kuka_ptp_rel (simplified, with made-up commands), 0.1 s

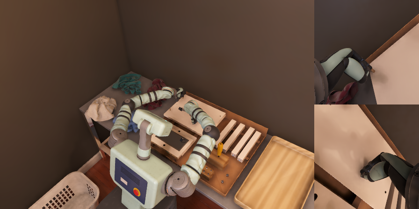R joints 123 26 -98 68 114 -78 92, 625 46 81, -26 0 -97, 97 0 -26, 0, tips 11 33 104, 18 39 104, 4 40 105. L joints 88 59 -64 71 63 -46 62, 788 260 93, 34 -9 -94, -94 -2 -34, 0, tips 18 -37 67, 15 -39 104, 5 -36 63. Torso joints 111. Base. Camera -332 -604 1373, 50 52 -69, 65 -75 -9

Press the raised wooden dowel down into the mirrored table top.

L: SET_index({index_x -0.9, index_y -0.7, index_z -0.2})
